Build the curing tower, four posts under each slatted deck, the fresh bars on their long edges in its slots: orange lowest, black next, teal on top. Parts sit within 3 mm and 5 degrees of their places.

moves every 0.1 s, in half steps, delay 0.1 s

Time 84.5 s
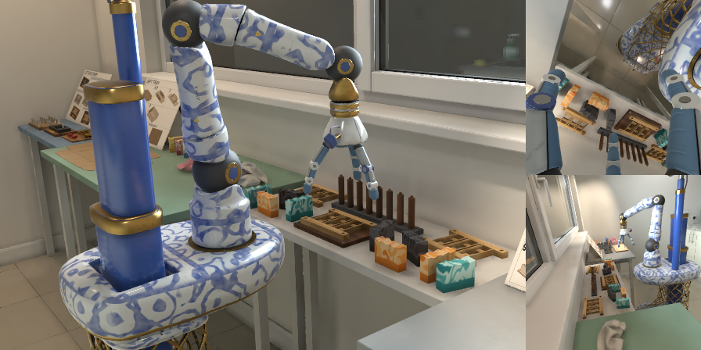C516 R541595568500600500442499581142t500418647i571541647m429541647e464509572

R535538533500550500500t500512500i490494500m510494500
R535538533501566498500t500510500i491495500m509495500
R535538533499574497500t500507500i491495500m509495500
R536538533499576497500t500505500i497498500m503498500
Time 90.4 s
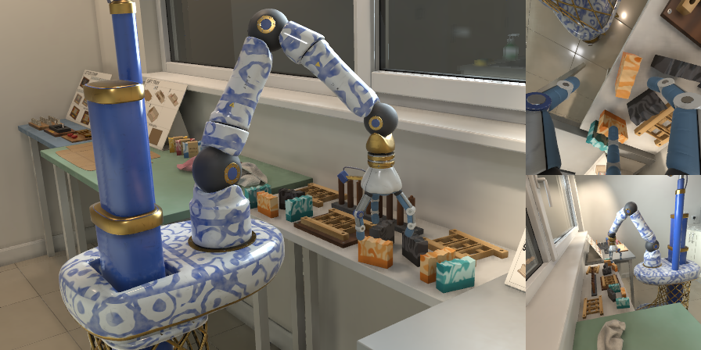C516 R563629590499600501582500557108t500438647i553531647m446531647e505516615

R466486515500462500500
R477522510499466502500
R489528506499478502500
R495514502500488500500
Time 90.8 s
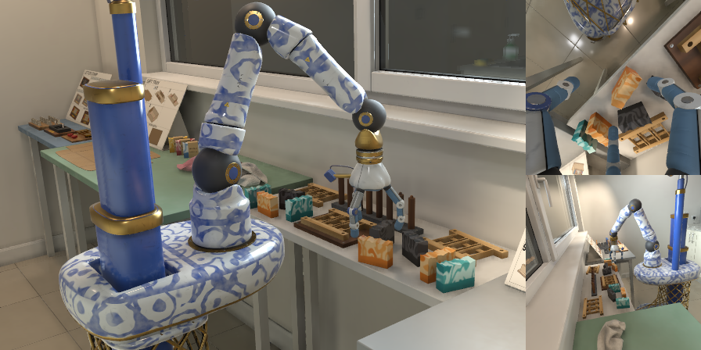C516 R557628592499600500565500576108t500438647i553531647m446531647e498512610

R497504501
hold
hold
hold
R500518500500498500500
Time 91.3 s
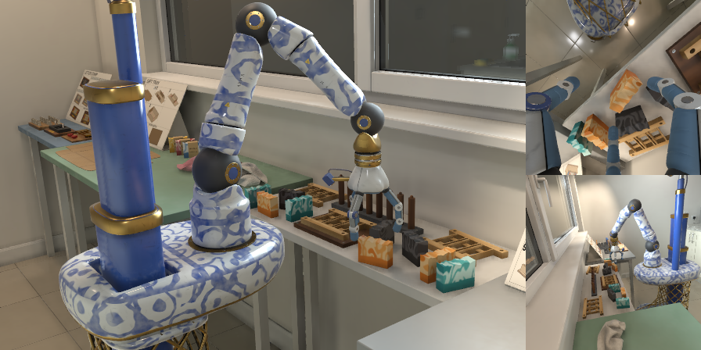C516 R557629592500600501563500578108t500438647i553531647m446531647e499512610

R500536500
R500544500
R500542500t500504500i498498500m502499500
R500534500t500509500i493496500m507496500e527516513
